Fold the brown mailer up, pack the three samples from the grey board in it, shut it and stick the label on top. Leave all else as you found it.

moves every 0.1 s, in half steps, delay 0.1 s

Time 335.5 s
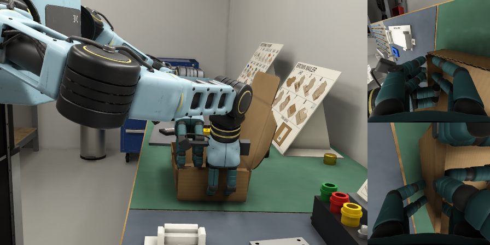C513 R521580452499596529498471596005t518488627i519509627m481511627r481490627e471517379 L505568454504572431496569572011t519514631i519486631m481487631r481514631e478534564

L498518502500500500500
L498518504
hold
R498494500500500500500i500482490 Lm500503499
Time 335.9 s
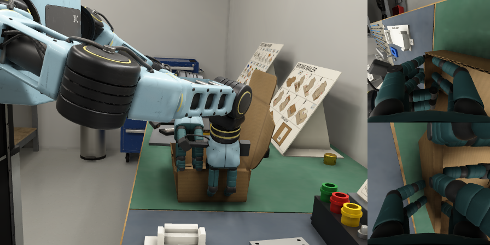C513 R521581452500596529498471596005t518488627i519509627m481511627r481490627e471517379 L505570454504572430496570572014t519514631i519483632m481483632r481514631e477535565

L498510500i500504499
Li500506499m500506498
hold
Li500507498m500507498
R498496500t500513494i500480489m500477487r500522487 L498510502i500508498m500508498
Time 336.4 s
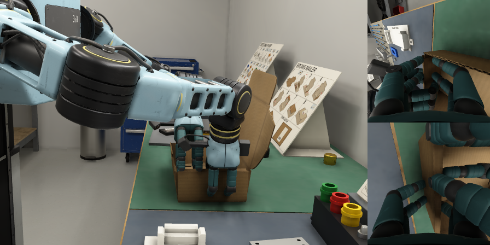C513 R521580452500596529498471596005t518488627i519509627m481511627r481490627e471517379 L505571454504571430496570571015t519514631i519483632m481483631r481514631e477535565

Ri500480488m500477486r500523486 L498514502
R498498500t500514493 L498516504i500508498m500509498
R498500500 L497520506i500509498
L497522506i500510498m500510498
R498500500 L497524508i500511497m500511497
R498500500 L497526506i500513497m500513497
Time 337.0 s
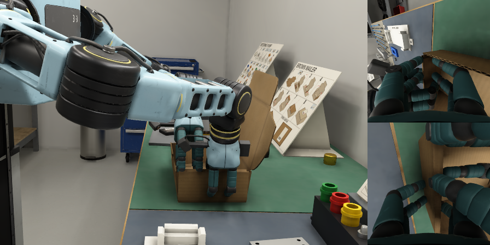C513 R521581452500596529498471596005t518488627i519509627m481511627r481490627e471517379 L505571455505571429497571571017t519514631i519481632m481481632r481514631e476536565

Li500515496m500514496
Li500517496m500516496
Li500518495m500517495
Li500519494m500519494
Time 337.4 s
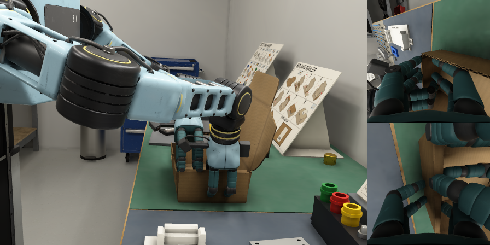C513 R521581452500596529498471596004t518488627i519509627m481511627r481490627e471517379 L505571455505570429496571570018t519514631i519479633m481480633r481514631e476536566

Li500521494m500520494
Rt500510495i500484491m500482490r500518490 Li500522493m500521493
Rt500504498i500494497m500494497r500506497 L496524504i500523493m500522493
Rt500499500i500501500m500501500r500499500 L496526504i500524492m500522492
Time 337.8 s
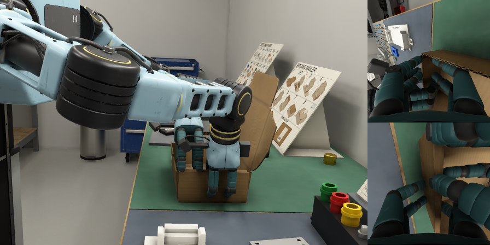C513 R521581452500596529498471596005t518488627i519509627m481511627r481490627e471517379 L505571455505570429496571570018t519514631i519480633m481481633r481514631e476536566

Rt500497500i500503500m500503500r500497500 L496528504i500524491m500523492
Rt500497500r500497500 L496530504i500525491
R498498500 Li500525490m500524491
Rt500500501 Li500526490m500524491
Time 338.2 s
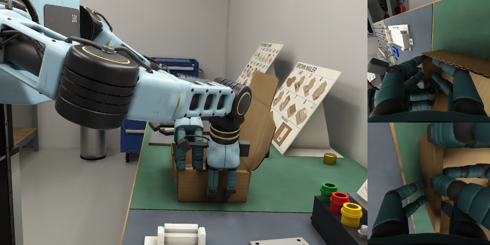C513 R521581452500596529498471596011t518485627i519512628m481514628r481487627e471517379 L505571455505570428497572570016t519514631i519481632m481482632r481514631e476536566

R506498497500498500500t500501500 Lm500525490
R512496497500494500500 Li500527489m500525490
R518494496500490500500 L497532506i500528489m500526489
R520492498500488500500 L497530506i500528488m500526489
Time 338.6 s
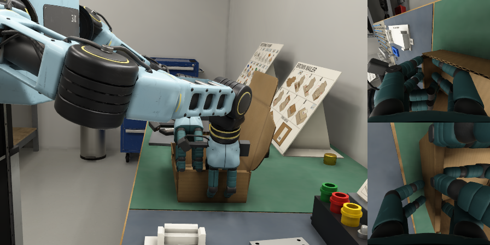C513 R521581452499596529497471595011t518485627i519513627m481515628r481486627e471517380 L505571455505570428497572570016t519514631i519482632m481483632r481514631e476536566

L496522504i500529488m500527489
L496512500e509494493
L498502498i500529487m500527488
Ri500497499 L498496498i500528487m500526488
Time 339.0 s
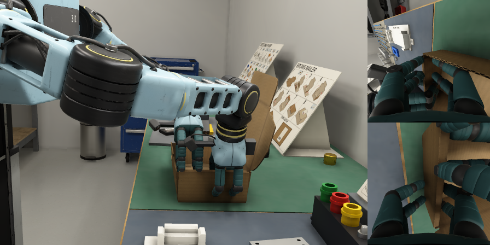C513 R524580452498596530492470595013t518486627i519514628m481515628r481486627e472517381 L505571454505570429497572570013t519514631i519485632m481485632r481514631e476536566

L498488500
Ri500495498 L498480502i500520490m500518491
Ri500494498 L498472502t500499500i500515492m500514492
R500500498i500493497 L498468500i500509495m500507496
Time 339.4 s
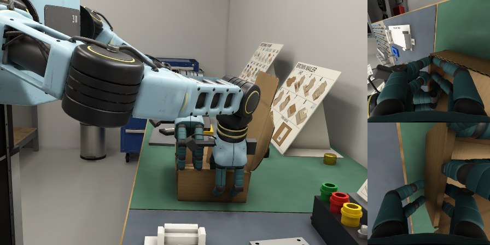C513 R524580452498596530492470595014t518486627i519516629m481515628r481486627e472517381 L505568454504572430496570572000t519515631i519502625m481502625r481515631e479534564

R498500498 L498474498i500491504m500489505
Li500484506m500483507
Rr500501500 L496492498i500484506m500483507
Ri500497499 Li500488504m500489504
